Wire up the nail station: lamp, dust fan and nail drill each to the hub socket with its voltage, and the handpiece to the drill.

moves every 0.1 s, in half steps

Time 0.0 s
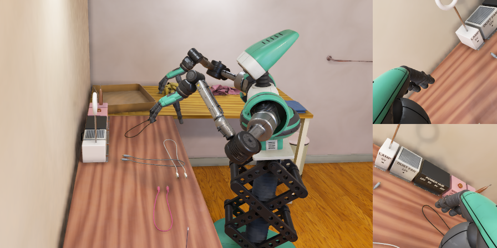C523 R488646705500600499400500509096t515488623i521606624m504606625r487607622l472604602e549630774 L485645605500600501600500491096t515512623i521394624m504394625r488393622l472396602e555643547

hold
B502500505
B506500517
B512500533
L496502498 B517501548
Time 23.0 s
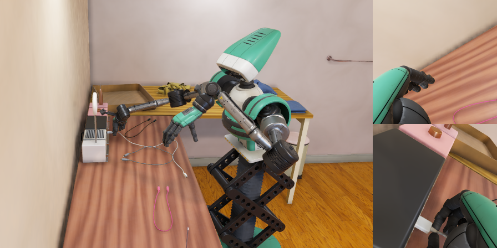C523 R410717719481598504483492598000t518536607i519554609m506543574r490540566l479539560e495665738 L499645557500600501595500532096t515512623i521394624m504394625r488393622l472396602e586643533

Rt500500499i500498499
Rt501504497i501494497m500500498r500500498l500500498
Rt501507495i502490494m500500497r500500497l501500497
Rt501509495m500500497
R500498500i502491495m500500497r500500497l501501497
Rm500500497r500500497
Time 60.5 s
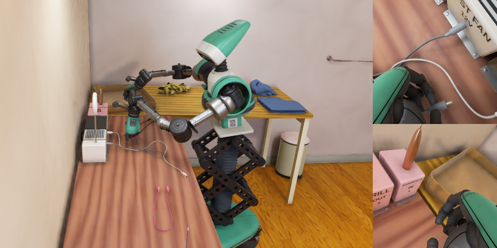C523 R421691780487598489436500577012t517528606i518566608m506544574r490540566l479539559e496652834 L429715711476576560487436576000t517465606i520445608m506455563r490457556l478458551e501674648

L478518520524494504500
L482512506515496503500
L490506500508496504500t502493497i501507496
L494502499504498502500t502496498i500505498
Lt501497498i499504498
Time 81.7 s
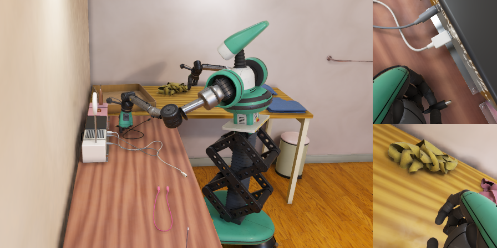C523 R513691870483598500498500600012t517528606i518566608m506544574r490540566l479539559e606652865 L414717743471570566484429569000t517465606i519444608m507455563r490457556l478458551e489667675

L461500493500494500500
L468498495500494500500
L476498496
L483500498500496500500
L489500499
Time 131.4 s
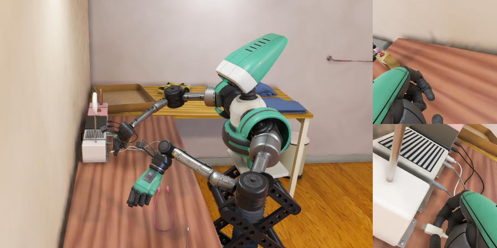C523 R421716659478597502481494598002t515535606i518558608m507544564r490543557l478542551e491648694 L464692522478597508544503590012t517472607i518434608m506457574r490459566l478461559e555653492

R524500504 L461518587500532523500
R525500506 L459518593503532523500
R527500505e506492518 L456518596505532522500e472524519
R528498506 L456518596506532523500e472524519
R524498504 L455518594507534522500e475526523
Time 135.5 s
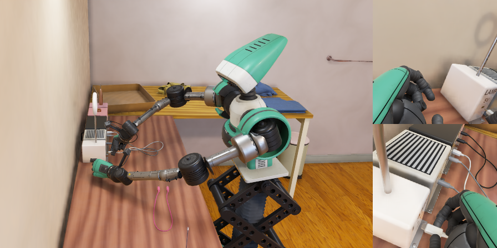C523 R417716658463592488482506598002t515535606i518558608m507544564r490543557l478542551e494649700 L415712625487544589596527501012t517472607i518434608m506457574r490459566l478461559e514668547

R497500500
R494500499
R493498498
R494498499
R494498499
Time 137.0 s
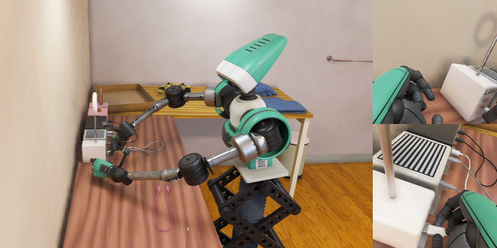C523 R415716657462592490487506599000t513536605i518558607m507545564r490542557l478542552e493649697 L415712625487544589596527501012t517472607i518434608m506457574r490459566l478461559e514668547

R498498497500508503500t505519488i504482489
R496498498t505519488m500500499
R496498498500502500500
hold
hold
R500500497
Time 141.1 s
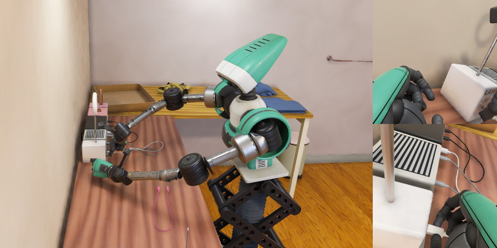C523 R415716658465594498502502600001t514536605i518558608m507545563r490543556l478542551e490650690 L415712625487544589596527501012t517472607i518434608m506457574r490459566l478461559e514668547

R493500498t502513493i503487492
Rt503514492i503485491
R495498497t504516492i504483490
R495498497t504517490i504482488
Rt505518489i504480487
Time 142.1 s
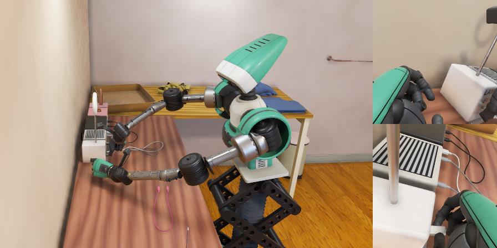C523 R414716658465594499502502600000t511539603i519558608m507545563r490543556l478542551e490650689 L415712625487544589596527501012t517472607i518434608m506457574r490459566l478461559e513668547

R495498491500496500500
R495500491500494500500
R494500489500494500500
hold
R493498488500496500500
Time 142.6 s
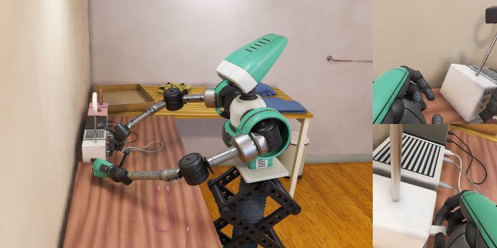C523 R414717657465594498499502600000t511539603i519558608m507545563r490543556l478542551e490650689 L415712625487544589596527501012t517472607i518434608m506457574r490459566l478461559e513668547

R490498487
R490498487
hold
R494500492t511516492i504480486
hold
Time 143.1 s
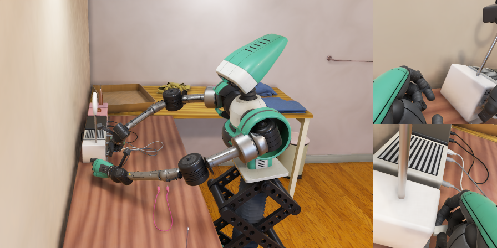C523 R414717656465594498498502600000t509540602i519558608m507545563r490543556l478542551e490650688 L415712625487544589596527501012t517472607i518434608m506457574r490459566l478461559e514668547

hold
hold
R500498497
R509498498t509513495i504482488
R520500502500500497500t508511496i503484490
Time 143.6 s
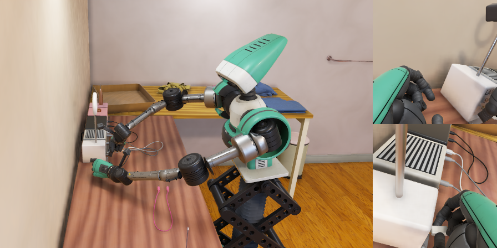C523 R415716656465593497498502600000t511539603i518558609m507545563r490543556l478542551e490650689 L415712625487544589596527501012t517472607i518434608m506457574r490459566l478461559e514668547

R531504506501500494500t507509497i502487492
R536504510502498493500t506505499i501491495m500500499r500501499l500501499
R535506508503496490500t505502500i498494496
R533510510504498489500t505502500r500500499e506494513
R533512507503498488500i499494496r500499500l501500501
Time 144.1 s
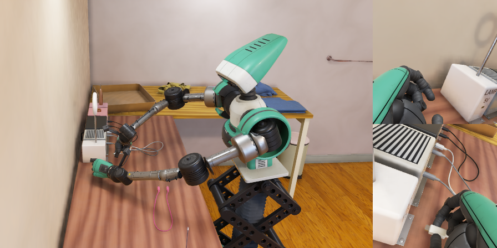C523 R424718658472596499496500600002t515535605i519558609m507545562r490544555l478543550e492650694 L415712625487544589596527501012t517472607i518434608m506457574r490459566l478461559e514668547

R530514509503498488500t502505498i500495497m500500501l501499501
R527518509504498489500r500500501
R521520507503498490500
R515520503503498490500m500500501l500500501
R507516502502498493500
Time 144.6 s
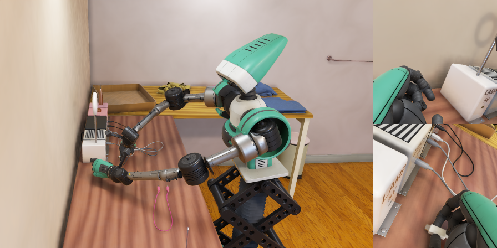C523 R429723660480598501494498600002t516535605i518558609m507545563r490543556l478542551e493651696 L415712625487544589596527501012t517472607i518434608m506457574r490459566l478461559e514668547

R503510500502498496500
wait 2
R500500500m500499501r500499501
hold
Rt501504499i501496498
Rt500501500i500499500m500501500r500501499
Rt500499500i500501500m500501499
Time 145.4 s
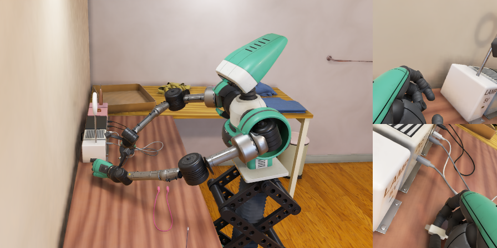C523 R430724660482598502493497600002t515535606i518559609m507544564r490543557l478542552e493652695 L415712625487544589596527501012t517472607i518434608m506457574r490459566l478461559e514668547

Rt500499500i500501500
Rt500498500i500502500
Rt500497500i499502499
Rt500494500i499507499m500499502r500499501l500499501
Rt501494501i499507499m500499505r500499502l500498504
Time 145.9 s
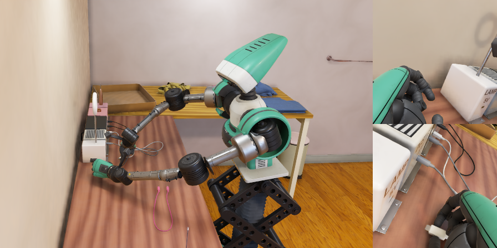C523 R430725660482598502493497600008t515531606i518563609m507545564r490543556l478541552e493652695 L415712625487544589596527501012t517472607i518434608m506457574r490459566l478461559e514668547

Rt502497500i500505499m500498507r500497504l500499503
Rt502499500m500499507r500498507l500500503
Ri500499500m500500505l501500503
Ri500499500m500500504
Rr500500502
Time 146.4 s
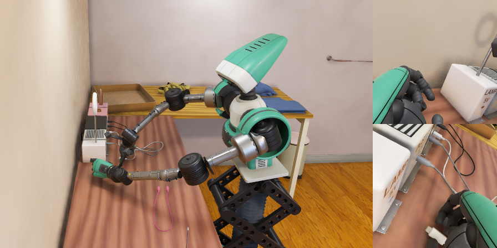C523 R430725660482598502493497600013t517527606i517567608m507543573r490540564l478540557e493652695 L415712625487544589596527501012t517472607i518434608m506457574r490459566l478461559e514668547

R503492500r500500502l500500502
R506482501
R511470501
R518462501l501499501
R521464501
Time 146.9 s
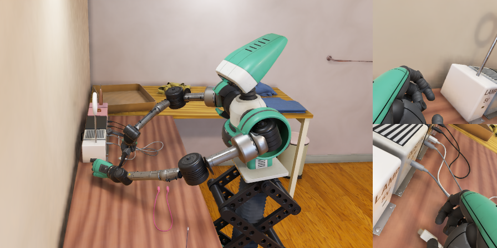C523 R431720660482598502493497600013t517527606i517567608m507543574r490540566l478540559e493650698 L415712625487544589596527501012t517472607i518434608m506457574r490459566l478461559e514668547

R518474501
R514484502
R508490501
hold
hold
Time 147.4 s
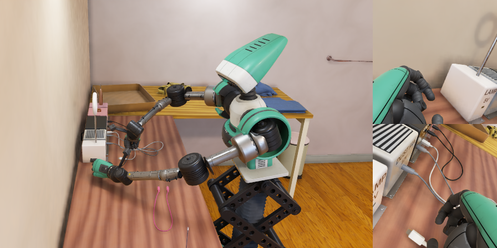C523 R435715660482598502493497600013t517527606i517567608m507543574r490540566l479539560e494649700 L415712625487544589596527501012t517472607i518434608m506457574r490459566l478461559e514668547

hold
R496504495503504500500t500505500i500495500
R493508491508508501500
R490518485513512500500e480508449
R489524483516516500500t500498500i500499499
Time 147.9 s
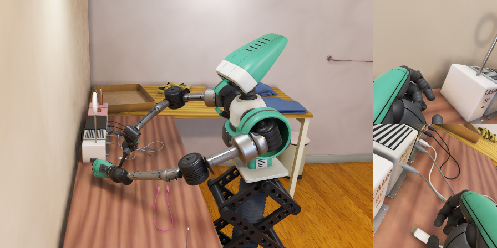C523 R433718658482598509500491600006t517532606i518562608m507543574r490540566l479539560e492650695 L415712625487544589596527501012t517472607i518434608m506457574r490459566l478461559e514668547

R492524486517516499500t500500499i500497498m500500499r500500499l500500499
R498522494516514500500t500501500i500499500m500501500r499500500l499500500
R500514497510510500500t501500500i500498500l500500499
R500508500506506501500t500500501i500501501l500500501
R500506500500504500500t500501501
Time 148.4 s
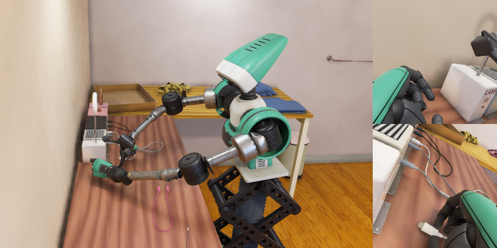C523 R433722658484597520509481598006t518531606i518561607m507544574r490540566l479539559e489653684 L415712625487544589596527501012t517472607i518434608m506457574r490459566l478461559e514668547

R501506502496502501500
R502506503490500500500t500501500
R501506504486500501500t500502499i500497500
R499508506481500502500t500505499i500495500
R499510506477500503500t500504500
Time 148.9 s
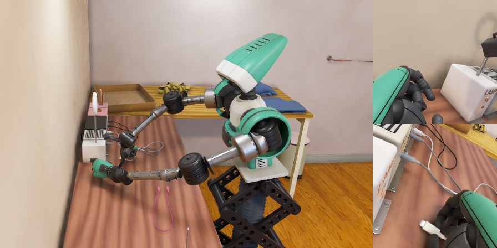C523 R433724658483598509511493599002t517535606i518559608m507544574r490540566l479539560e491654688 L415712625487544589596527501012t517472607i518434608m506457574r490459566l478461559e514668547

R501508504t500499500i500499500
Rt501500499i501497498m500500499r500500499l500500499
Rt501502499i501496497m500500497r500500497l501500497
Rt500505498i501495497
Rm500500497r500500497
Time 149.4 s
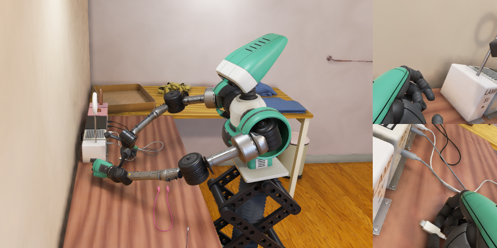C523 R433725658482598504511497599002t518534605i518559607m507544571r490540564l479539557e492654691 L415712625487544589596527501012t517472607i518434608m506457574r490459566l478461559e514668547

Rt500505499i501495498m500500497r500500497l501500497
Ri501494498m500500497
Rm500500497r500500497
R500500500498498501500t501506498i501493497m500500497r500501497l500500498
R500490500498494501500t500507497i501492496m500500497l500500498
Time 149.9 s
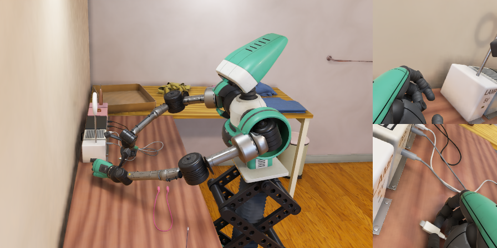C523 R433725658482598504510498600002t518535606i518558608m507544567r490540559l479539554e492654691 L415712625487544589596527501012t517472607i518434608m506457574r490459566l478461559e514668547

R496478501497488502500t501508497m500500497r500501497l500501498
R480464503496480501500i502492496m500500497l500501498
R465460504494474502500r500501498
R454468503492472503500e500474516
R453480502492472503500m500501499r500501499l500501499
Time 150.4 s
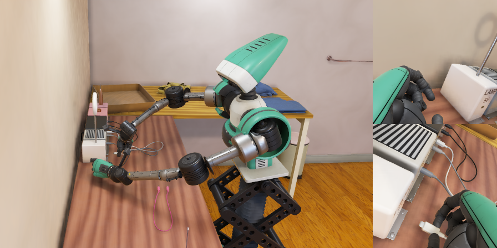C523 R425717658480598495489503599001t517535606i519558608m507544563r490542557l478540552e493649696 L415712625487544589596527501012t517472607i518434608m506457574r490459566l478461559e514668547

R459488499494474502500
R469494499494478502500
R479498499497484502500r500501499l500501500
R487500500497490502500
hold
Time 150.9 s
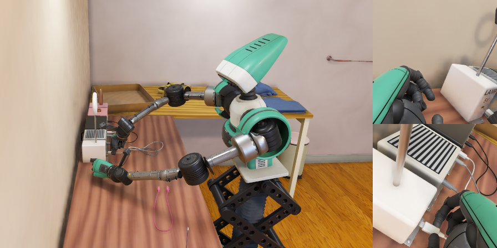C523 R418716658480597488474506596002t517535606i519558608m507545563r490543556l478542551e493648698 L415712625487544589596527501012t517472607i518434608m506457574r490459566l478461559e514668547

hold
hold
R500498500498506497500
R502498499494510492500
R499498498489514489500
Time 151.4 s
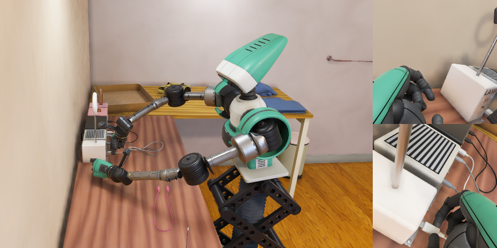C523 R419716658483597486479510597002t517535606i519558608m507545563r490543556l478542551e493648697 L415712625487544589596527501012t517472607i518434608m506457574r490459566l478461559e514668547

R498498497486516488500
R497498500490514490500
R498498501493508495500
hold
hold
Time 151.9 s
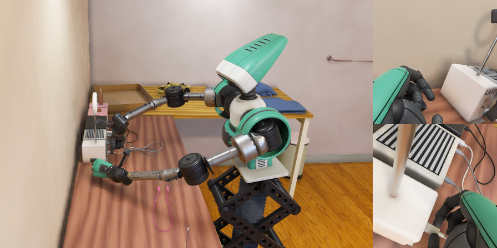C523 R418716658487597480488518598002t517535606i519558608m507545563r490543556l478542551e492648696 L415712625487544589596527501012t517472607i518434608m506457574r490459566l478461559e514668547

hold
R499498498t502509496i501491495
R496500498
R496500498
R496498498
R494498499500502500500
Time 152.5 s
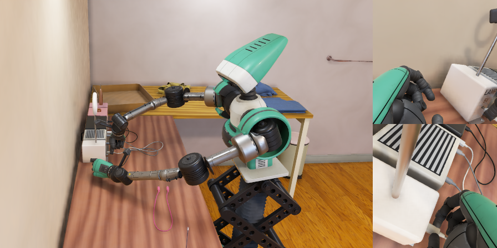C523 R417716657487597480488518598002t517535606i519558608m507545563r490543556l478542551e492649695 L415712625487544589596527501012t517472607i518434608m506457574r490459566l478461559e514668547

R493498498
hold
hold
hold
R494500499t503511495i501489494
R493500498500502500500i501488493
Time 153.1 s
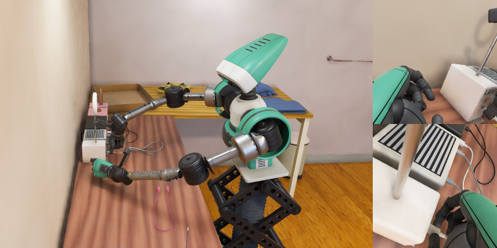C523 R417716657487597480489518598001t517535606i519558608m507545563r490543556l478542551e492649694 L415712625487544589596527501012t517472607i518434608m506457574r490459566l478461559e514668547

R492500499t503512494
R492500499500502500500
hold
hold
R490500497500502500500t505514493i503486492
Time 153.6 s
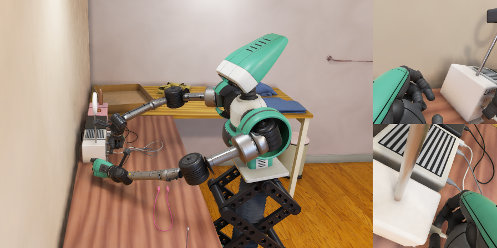C523 R417716657487597481490518598001t516536605i518558608m507545563r490543556l478542551e491649693 L415712625487544589596527501012t517472607i518434608m506457574r490459566l478461559e514668547

Rt505516492i504484490
R489502496500502500500
R488502497500502500500
hold
hold
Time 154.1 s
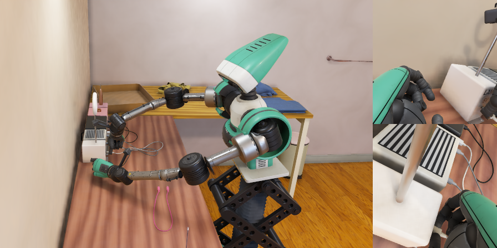C523 R416716657486597481492518598000t516536605i518558608m507545563r490543556l478542551e491649692 L415712625487544589596527501012t517472607i518434608m506457574r490459566l478461559e514668547

R489500499500502500500t505519489i504481487
R488500497t506522487i505479485
R485500497500504500500
R483500495
Rt507522486
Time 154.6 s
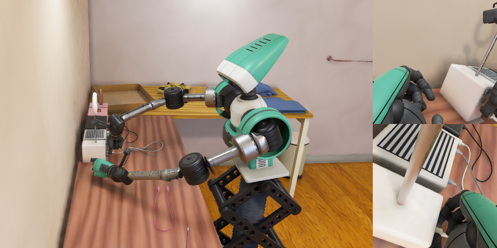C523 R416716657486597482495518598000t515537605i518558608m507545563r490543556l478542551e490649691 L415712625487544589596527501012t517472607i518434608m506457574r490459566l478461559e514668547

Rt506522486i505478485
R490502497500500500500
hold
R493502498t506520487i505480486 L499500498
R499500498t505516490i504483489 L502498493498496497500
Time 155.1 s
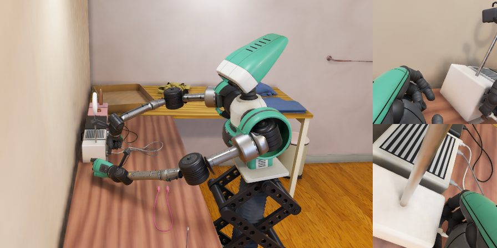C523 R415716657485597482495518598000t515537605i518558608m507545563r490543556l478542551e490649690 L415712625487544589596527501012t517472607i518434608m506457574r490459566l478461559e514668547

R503500500t505512494i503487493m500500499 L507492487495490494500
R506500501502500499500t504509496i502489495 L517482474490482487500
R506500501t503507497i502491496 L527474461488476484500
R507500499t502506497i501492496 L536470446486472483500
R507502499t501504498i501494497 L543470438486472483500
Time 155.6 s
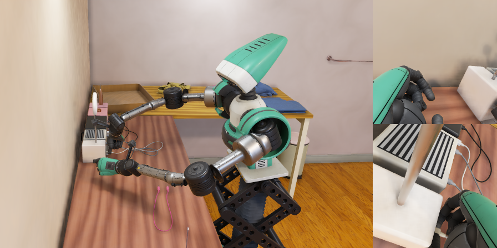C523 R416716657486597482495517598001t516536606i519558608m507545562r490543556l478542551e490649691 L419707616477554581597517516012t517472607i518434608m506457574r490459566l478461559e519667530

R507502499t500502499i500498499 L547470430486474483500e533478423
Rt499500500i500501500 L546470423486474483500
R508500501t499500500e501492504 L548472416485474481500
R510500503t499499500i500502500 L546476420486476483500
R507498502t500498500i500502499 L530486448491484489500
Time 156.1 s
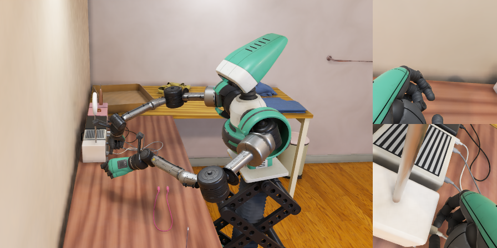C523 R417716657486597482495517598004t516534606i518560609m507545562r490543556l478542551e491648692 L431701596468567567592506538012t517472607i518434608m506457574r490459566l478461559e528661512

Rt500496499i500503499
L500500500
Rt500498500i499502500m500499505r500498503l500500502
Rt501500501m500498507r500498506l501498505
Rt501500501i500501500m500498508r500499504l501497505
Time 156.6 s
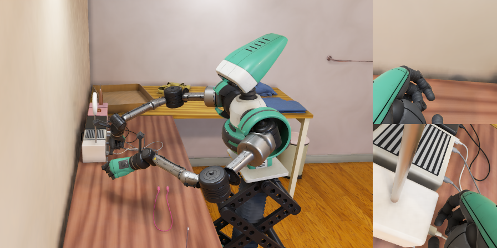C523 R417716657486597482495517598008t516531606i518563608m507543567r490541560l478541554e491648693 L432700593468569565591505540012t517472607i518434608m506457574r490459566l478461559e530660510

Rm500500507r500499507l501498505
R500498500m499500505l500500503
Rl500500502
Rm500500502l500500502
R502498499r500500501
hold
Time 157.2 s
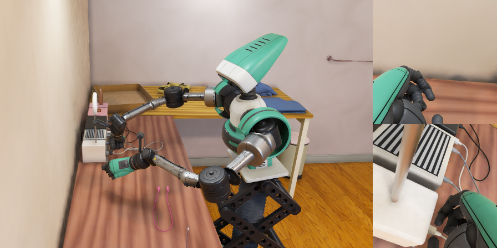C523 R417716657486597482495517598008t517530606i518564608m506543574r490540566l478539559e491648693 L432700593468569565591505540012t517472607i518434608m506457574r490459566l478461559e529660510

R506498501 L511494479498494497500
R515498503 L530486441491484489500e524476466
R528492506 L546480410488476484500e538464452
R536484507 L553478399486474483500e544462450
R535478506500492500500t500497500i499502500 L551480396485472481500e547464456
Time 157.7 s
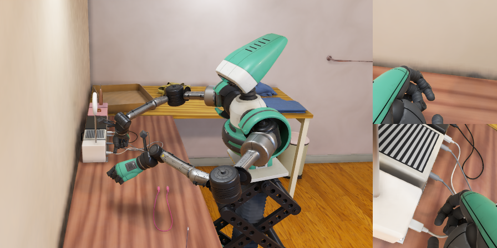C523 R423713658486597482495517598009t517530606i518564608m507543574r490540566l478539559e493647697 L441697574466577553583499555012t517472607i518434608m506457574r490459566l478461559e537654502

R525480503500480500500 L549484395485472481500e547468460
R519478498500464500500 L548482396485472481500e548468464
R527478492502448499500 L548486396485472481500e546470468
R530474484502438499500 L545484396485472481500
R534480478502436499500 L546488397485472481500
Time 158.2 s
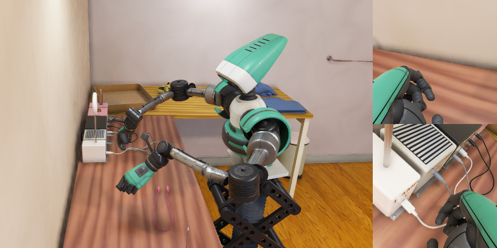C523 R430708657493598479461516590012t517528606i517566608m507543574r490540566l478539559e498644708 L452694549467588536568496573012t517472607i518434608m506457574r490459566l478461559e549646493

R531482475501436502500 L543490400485474481500
R531486471501436502500e524486534 L538492403485472481500
R529490469501436502500e524486530 L533492410485472481500
R530492466500436500500 L529494421485472481500
R530494466500436500500 L525496435485474481500
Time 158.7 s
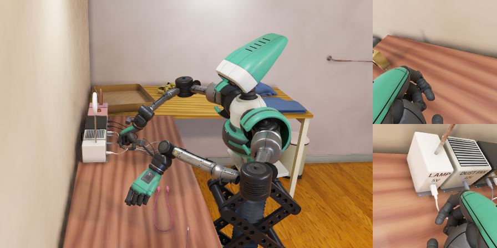C523 R439705648505598480414514549012t517528606i517566608m507543574r490540566l478539559e504641716 L463692522477596515545497589012t517472607i518434608m506457574r490459566l478461559e557642489

R530494466498436501500 L517498451488476484500
R528496465500436503500 L510498467490482487500
R528496465500436503500 L507498479494488492500
R528498465498436501500e510494510 L504498489496494495500
R528498465498436501500e507492509
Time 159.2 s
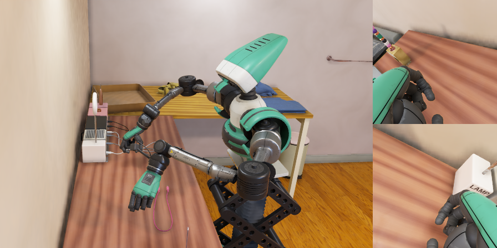C523 R446704640512598485401512499012t517528606i517566608m507543574r490540566l478539559e508641721 L465691515483598507534499594012t517472607i518434608m506457574r490459566l478461559e555642490

R527498463498436501500e504496505 L500500500
R527500463498436501500
R527498461498436501500
R529502462498436501500
R527500463496436501500
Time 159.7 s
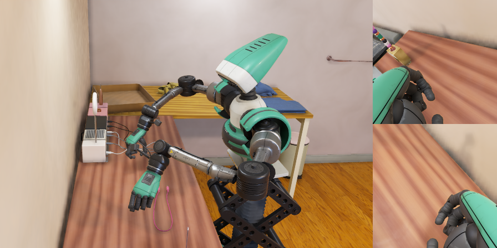C523 R454704629518598494421511440012t517528606i517566608m507543574r490540566l478539559e508641720 L465691515484598506534500594012t517472607i518434608m506457574r490459566l478461559e555642490

R527502463496434501500
R527502463498434501500e479502476
R527502461498436501500e475504471
R527502461497436500500e472506468
R529506462497436500500
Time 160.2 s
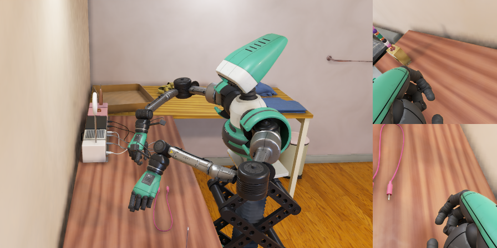C523 R461705620519598503467509406012t517528606i517566608m507543574r490540566l478539559e502642714 L465692515484598506534500594012t517472607i518434608m506457574r490459566l478461559e555642490

R527504463497434500500
R527504463497434500500
R526504462497436500500
R527506461497436500500
R527506461497436500500
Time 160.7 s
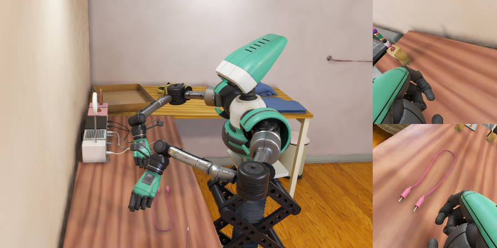C523 R468706610515598510525506403012t517528606i517566608m507543574r490540566l478539559e494647701 L465691515484598506534500594012t517472607i518434608m506457574r490459566l478461559e555643490

R529508462498436497500e474510431
R527506463498436497500e475506426
R526508462499436498500e478506421
R527510463499436498500e482510420
R527510463499436498500e487508419
